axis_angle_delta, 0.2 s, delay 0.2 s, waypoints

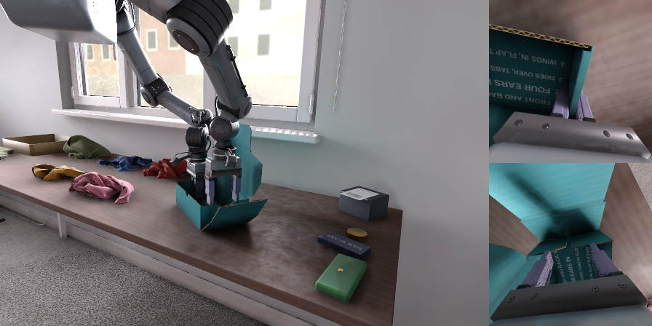R 403 -92 86, 0 0 -100, -95 -30 0, 71. L 334 120 29, 0 0 -100, -32 95 0, 12. Base. Camera 306 -902 387, 19 96 -23, 98 -18 4

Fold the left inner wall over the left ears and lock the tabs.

right position: -0.3 -0.3 -0.5; rotation: 0.69 0.64 -0.35 0.3; gripper: 7.1
left position: -0.3 0.2 -1.1; rotation: -1.00 -0.04 0.00 1.4; gripper: 0.0
base: 0.0 0.0 0.0
